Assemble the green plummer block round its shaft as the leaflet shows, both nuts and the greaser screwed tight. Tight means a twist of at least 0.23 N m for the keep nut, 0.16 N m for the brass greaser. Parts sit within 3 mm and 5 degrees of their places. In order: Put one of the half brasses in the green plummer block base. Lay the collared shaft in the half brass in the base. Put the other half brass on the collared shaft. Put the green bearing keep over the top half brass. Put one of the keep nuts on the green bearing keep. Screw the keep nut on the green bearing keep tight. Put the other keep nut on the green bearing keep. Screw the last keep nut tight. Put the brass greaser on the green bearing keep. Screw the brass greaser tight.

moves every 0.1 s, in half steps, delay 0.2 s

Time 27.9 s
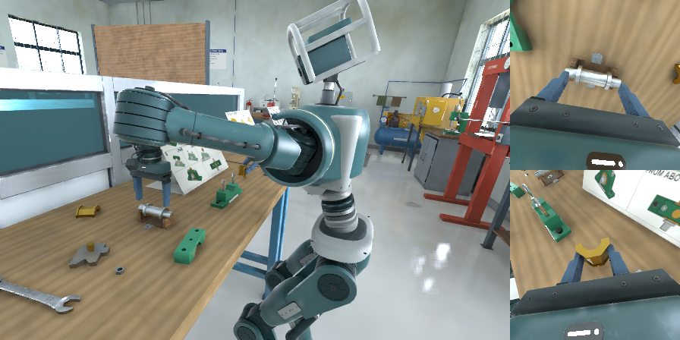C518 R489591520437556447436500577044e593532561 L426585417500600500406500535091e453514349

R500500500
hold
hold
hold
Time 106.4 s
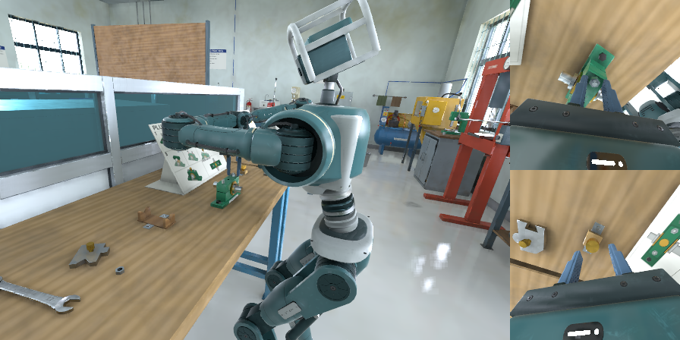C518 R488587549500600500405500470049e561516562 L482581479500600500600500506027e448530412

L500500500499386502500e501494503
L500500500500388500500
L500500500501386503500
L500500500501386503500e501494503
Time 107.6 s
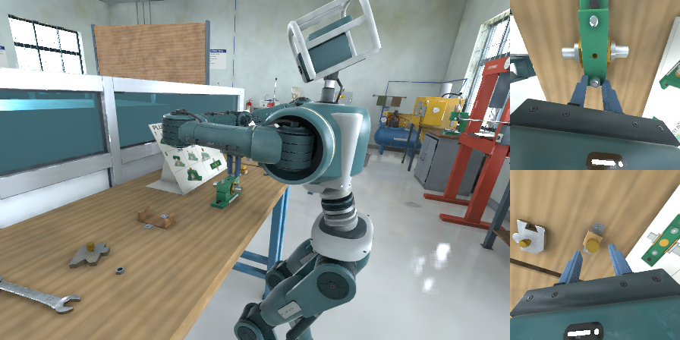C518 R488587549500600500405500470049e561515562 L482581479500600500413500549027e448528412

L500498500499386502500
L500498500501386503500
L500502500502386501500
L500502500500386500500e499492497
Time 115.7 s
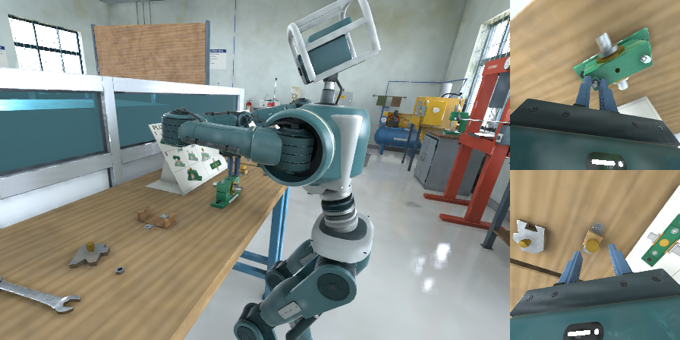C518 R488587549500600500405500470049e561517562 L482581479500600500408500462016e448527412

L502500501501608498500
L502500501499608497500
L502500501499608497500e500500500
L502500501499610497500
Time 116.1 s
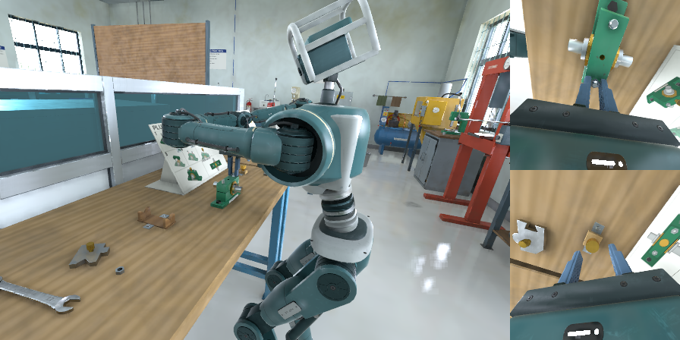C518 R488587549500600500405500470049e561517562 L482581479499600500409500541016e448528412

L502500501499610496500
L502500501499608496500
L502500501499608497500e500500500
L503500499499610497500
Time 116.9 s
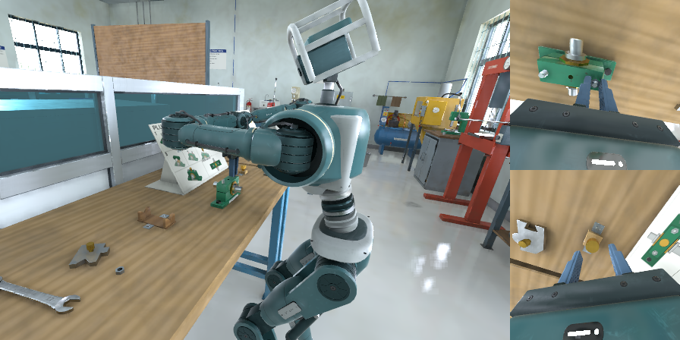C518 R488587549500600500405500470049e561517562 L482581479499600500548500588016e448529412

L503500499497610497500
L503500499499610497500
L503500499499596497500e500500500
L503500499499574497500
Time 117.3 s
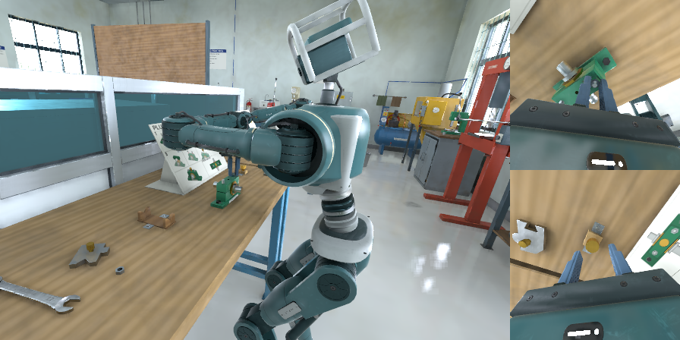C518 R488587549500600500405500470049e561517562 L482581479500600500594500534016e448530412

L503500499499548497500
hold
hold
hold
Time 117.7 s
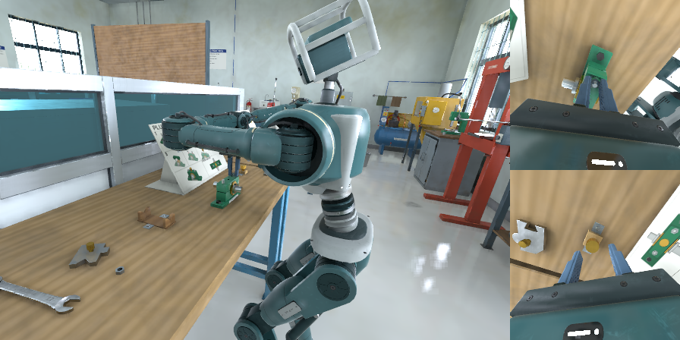C518 R488587549500600500405500470049e561517562 L482581479499600500598501478016e448530412

L501500498499500497514
hold
L500500500500500500500
hold
hold
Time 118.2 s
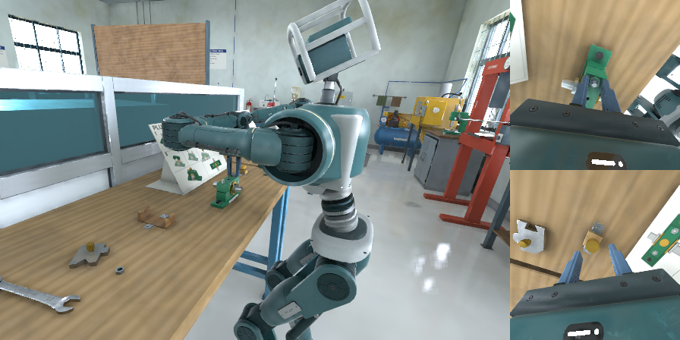C518 R488587549500600500405500470049e561517562 L482581479500600500597500476028e448530412

hold
L501476498
L498454493500494500500
L483448467500476500500
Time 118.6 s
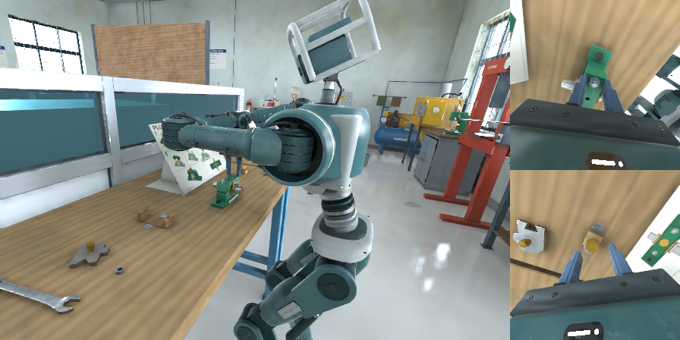C518 R488587549500600500405500470049e561517562 L482581479500600500597500476030e448530412

L469454438500456500500
L458472413500440500500e477478407
L455490404500432500503
L454498401498430499500
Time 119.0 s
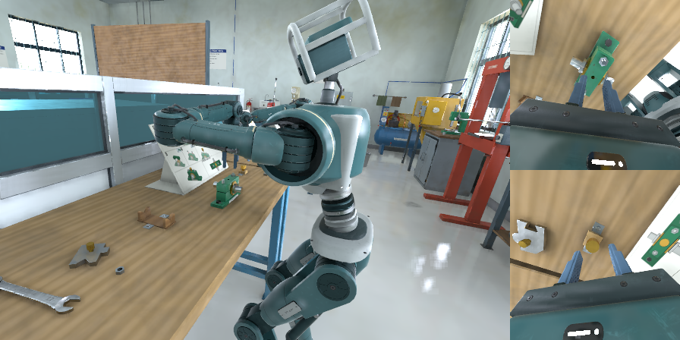C518 R488587549500600500405500470049e561517562 L478570469500600500600500499030e446525405

L452500399498430499500
L452500399497430501500
L452500401499430502500
L452500401500430500500
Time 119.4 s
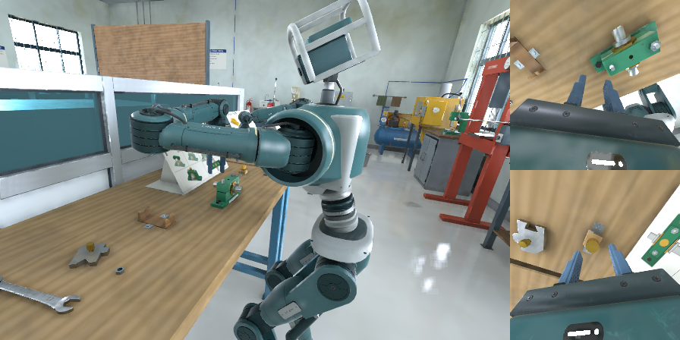C518 R488587549500600500405500470049e561517562 L467570448500600500587500550033e443524380

L452500399498430499503e536498388
L454500399498432499500
L454500401497432501500
L454500401497430501500
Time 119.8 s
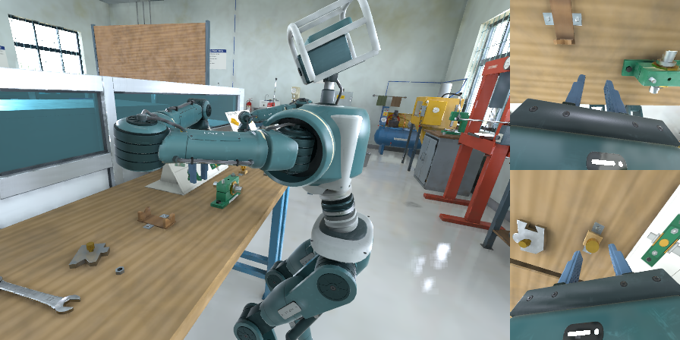C518 R488587549500600500405500470049e561517562 L457570426500600500549500587036e449525354

L454500401498430499500
L454500399500430500500
L452500399499432502500
L452500401497432501500
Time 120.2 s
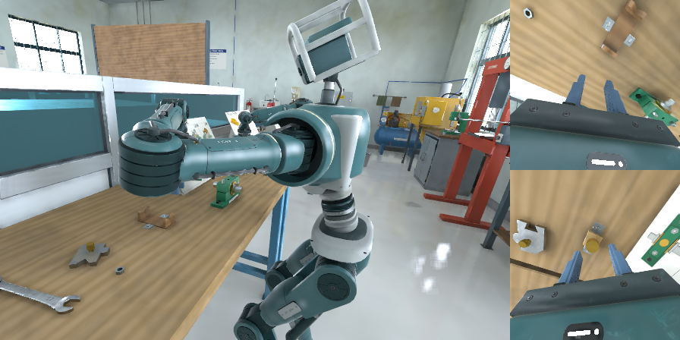C518 R488587549500600500405500470049e561517562 L447570404501600500498500600036e461527334

L454500401497430501503
L454500401497430501500
L454502401497432501500
L456516406500434500500
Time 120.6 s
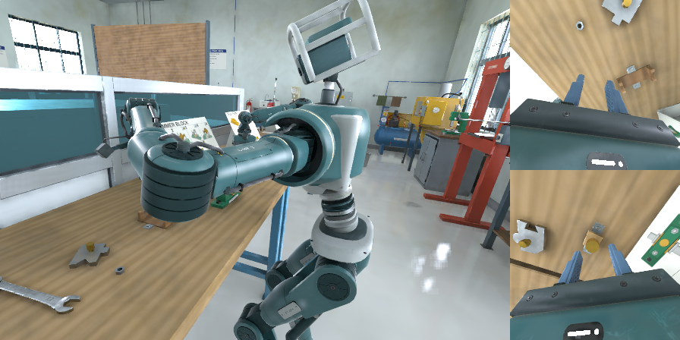C518 R488587549500600500405500470049e561517562 L436570382500600500448500585039e475529321

L460536416500440500500
L472566443497460501500
L488590471497482501500
L497588491
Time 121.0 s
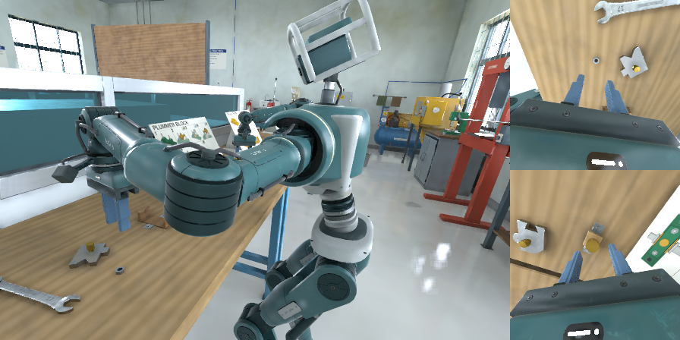C518 R488587549500600500405500470049e561517562 L427575363501600500415500552039e484530315

L499576496499498502500
L500554500
L500532500
L502514501500502500500
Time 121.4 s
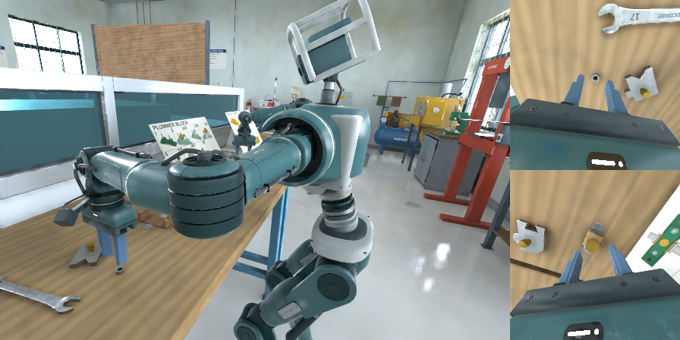C518 R488587549500600500405500470049e561517562 L426593360500600499412500547039e485530315

L500504500
L499502502
hold
hold
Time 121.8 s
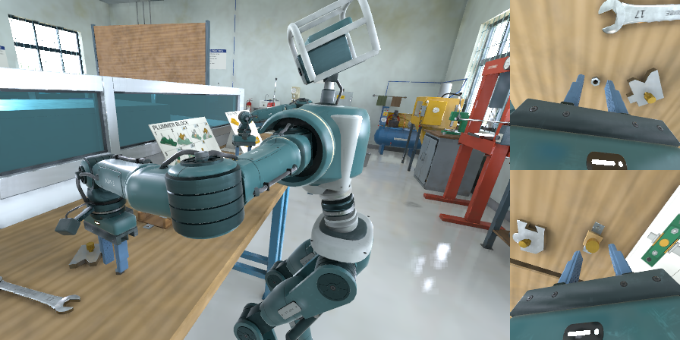C518 R488587549500600500405500470049e561517562 L426596360500600500412500548039e485531315

hold
L502512507
L502526513
L501528511
L500520506
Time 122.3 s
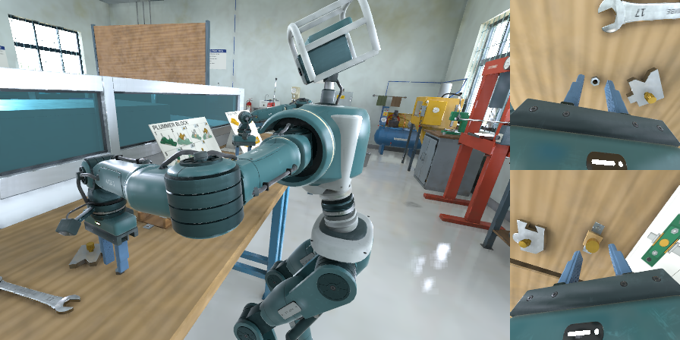C518 R488587549500600500405500470049e561517562 L426597361500600500412500548039e484531315

L502512501
hold
hold
hold
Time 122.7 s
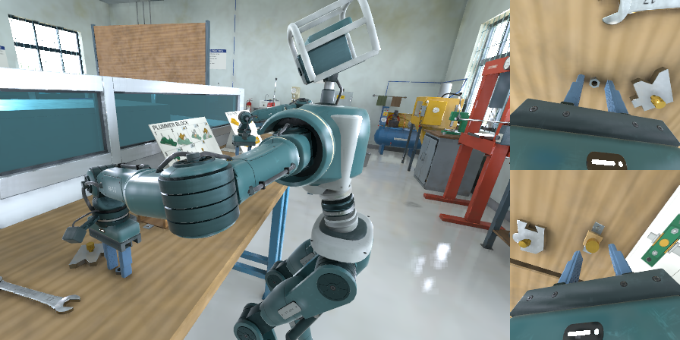C518 R488587549500600500405500470049e561517562 L426602363500600500412500548039e483531316

L500500500500500500461
hold
hold
hold
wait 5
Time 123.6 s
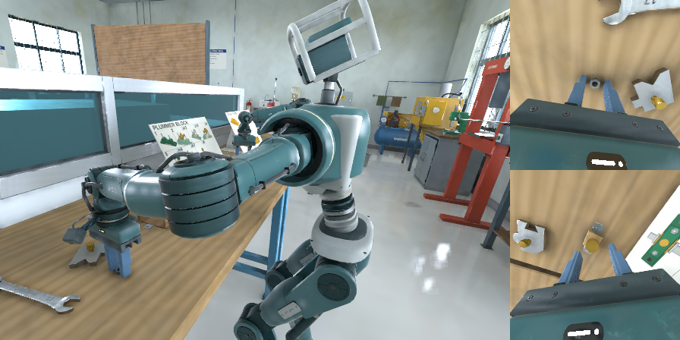C518 R488587549500600500405500470049e561517562 L426602363500600500412500548027e483531316

hold
L500488500
L500466500
L499438502
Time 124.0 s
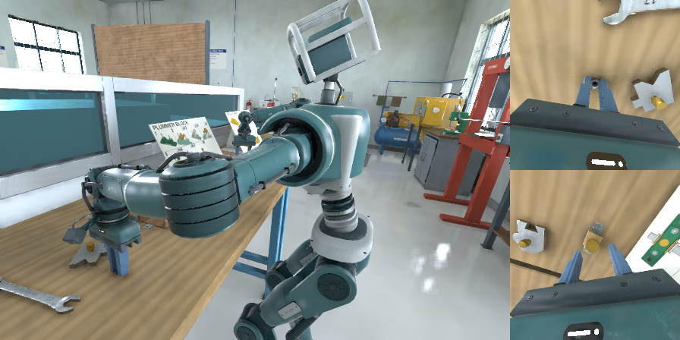C518 R488587549500600500405500470049e561517562 L426602363500600500412500548016e483531316

L499412502
L500400506500498500500
L505396512500492500500
L513408531501476498500
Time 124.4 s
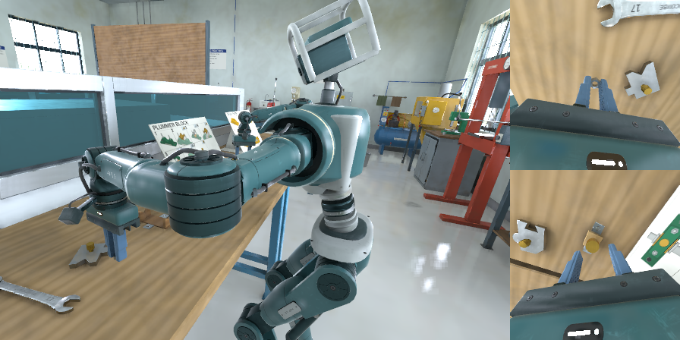C518 R488587549500600500405500470049e561517562 L426589363500600500412500548016e484530315

L526430557500452500500
L536458577498436499500
L544482587498430499500
L543498589500428500500
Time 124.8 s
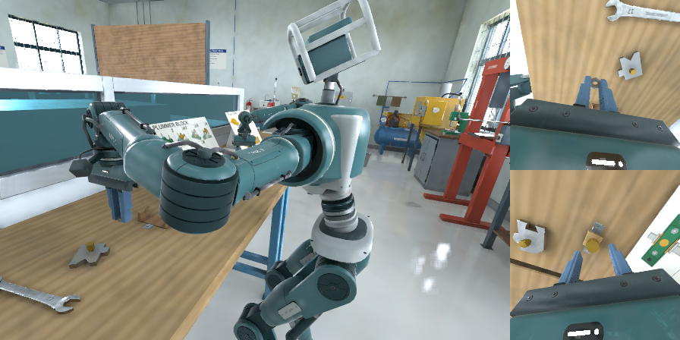C518 R488587549500600500405500470049e561517562 L430570370499600500405500530016e481530317

L543502589500426500500
Re500500500 L543502589500426500500e451494541
L545500590500426500500
L543498589501426503500
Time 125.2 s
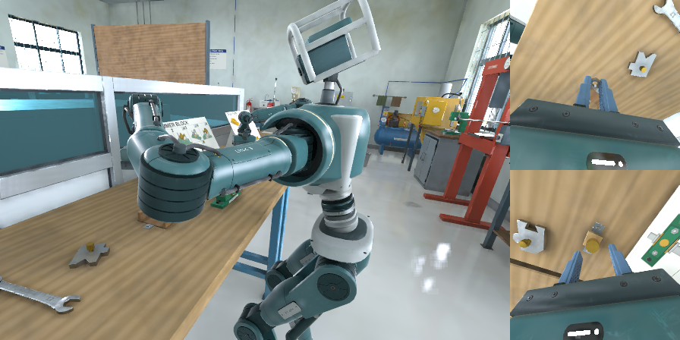C518 R488587549500600500405500470049e561517562 L439567389500600499403500477016e472530324

L544500587501426503500
L544502587500424500500
L543500589500424500500
L545500590500426500500e452486585
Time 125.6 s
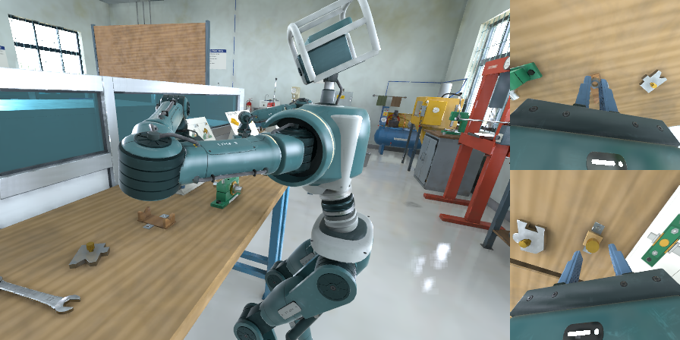C518 R488587549500600500405500470049e561517562 L449567408499600499430499429016e460529336

L545500588502426501500
L544500587501426503500
L541502589499426502500
L541500589502426501500
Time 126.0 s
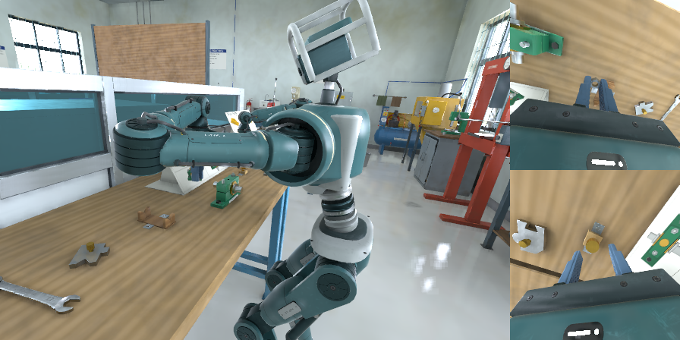C518 R488587549500600500405500470049e561517562 L459568428500600499478499402016e449526355

L542500587502426501500
L540502578501434503500e494484591
L535506568501444503500e500484578
L524510550502458501500
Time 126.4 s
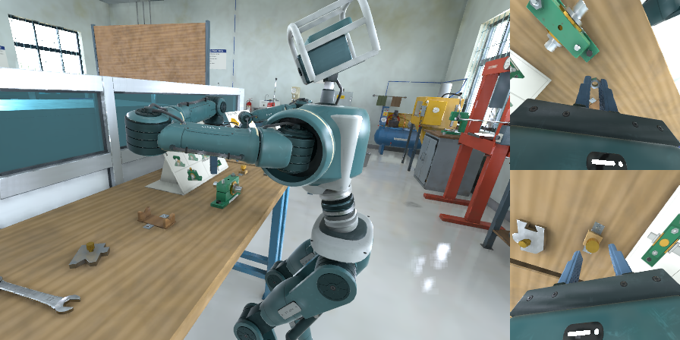C518 R488587549500600500405500470049e561517562 L468568447500600499533499406016e444524377

L512512527502476501500
L505512510500488500500
L503508503
L501504503
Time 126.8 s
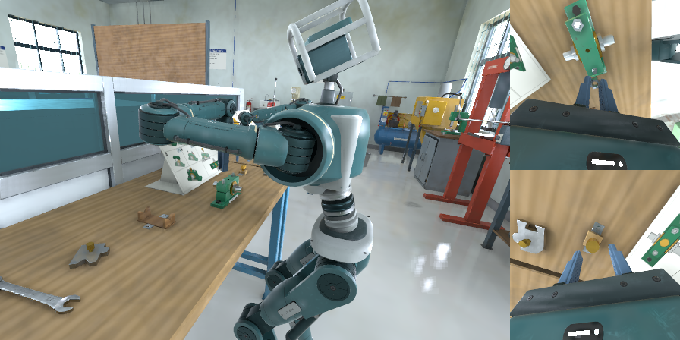C518 R488587549500600500405500470049e561517562 L474569458500600499560500420016e444522390

hold
hold
hold
hold
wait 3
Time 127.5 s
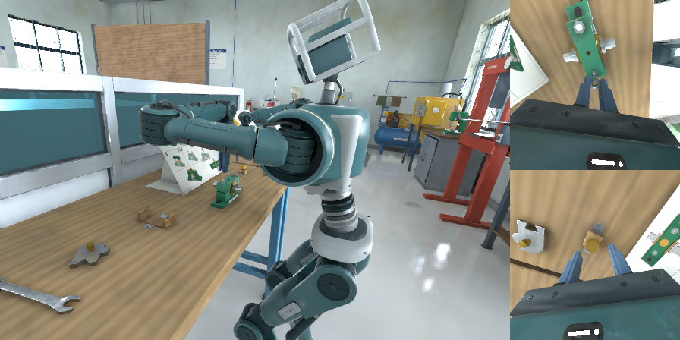C518 R488587549500600500405500470049e561517562 L474571459500600499562499422016e444522391

L500514500
L501528498
L499532497
L501528498
L501522498
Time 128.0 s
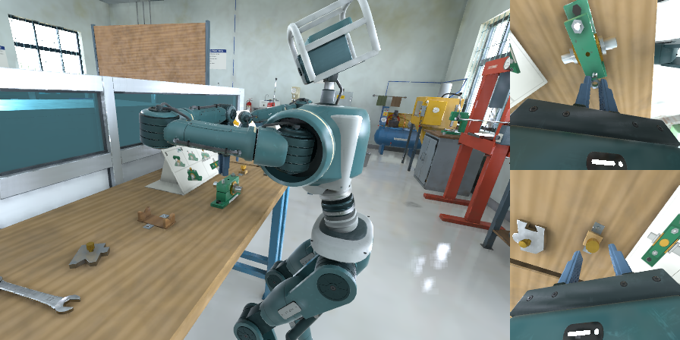C518 R488587549500600500405500470049e561517562 L474575458500600499562499422016e443524390

L500518500
L500516500
L500514500
L500508500
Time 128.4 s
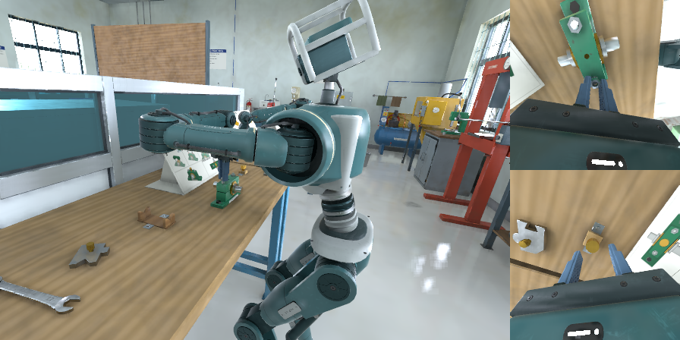C518 R488587549500600500405500470049e561517562 L474579458500600499562500422016e443527390

hold
hold
L501504498500530500500
L501504498501564498500
L501504498499588497500
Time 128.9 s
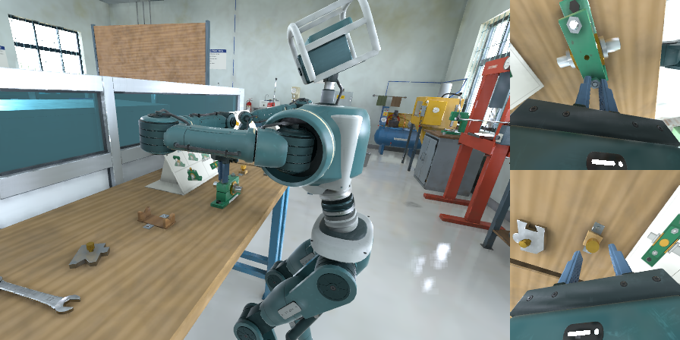C518 R488587549500600500405500470049e561517562 L474580458500600500562500422016e443527390

L501504498499604497500e500502500
L501504498499612497500
L501504498499614497500
L501504498499614497500
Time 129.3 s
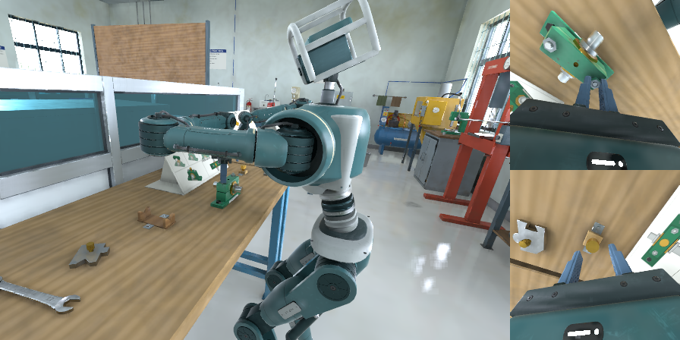C518 R488587549500600500405500470049e561517562 L474580458500600500507500400016e443528390

L500504500497614497500e501500504
L500504500497614497500
L500504500499614497500
L500504500499616497500
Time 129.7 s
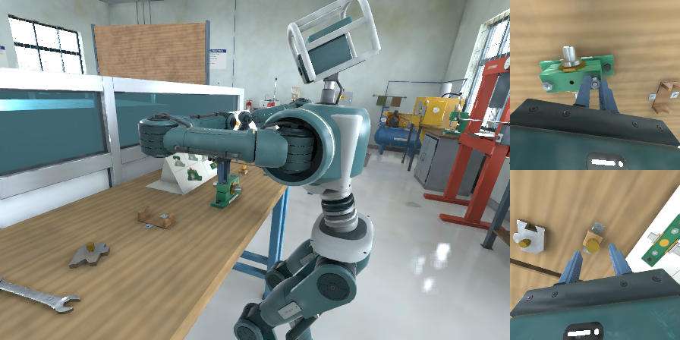C518 R488587549500600500405500470049e561517562 L474580458500600501437500422016e443529390

L500504500499614497500
L500504500499614497500e500500500
L500502500499614497500
L500502500499614497500
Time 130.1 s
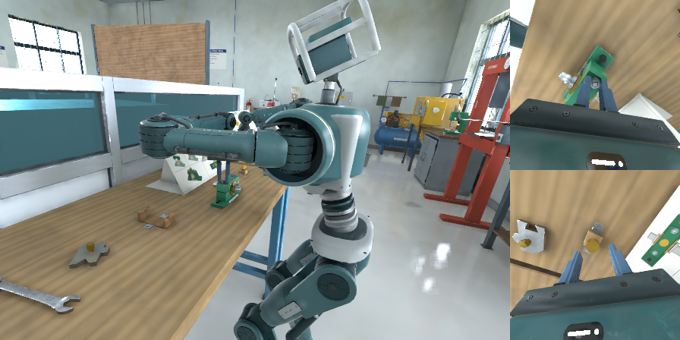C518 R488587549500600500405500470049e561517562 L474580458500600500400500507016e443530390

L500502500499614497500
L502502501499614497500
L503502499499614497500
L503502499499614497500e499498502
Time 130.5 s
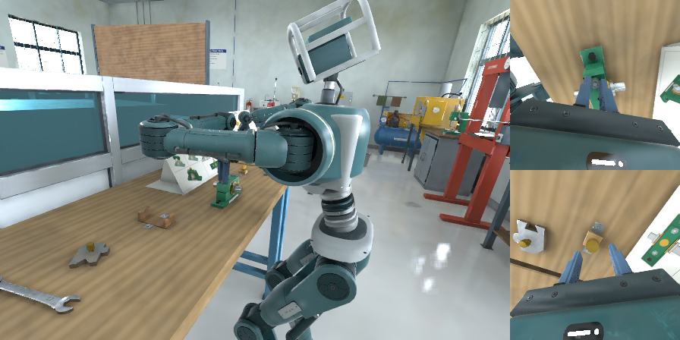C518 R488587549500600500405500470049e561516562 L474580458499600500440500580016e443530390

L503502499497614497500
L503502499497614497500
L503502499497614497500
L501502498499612497500
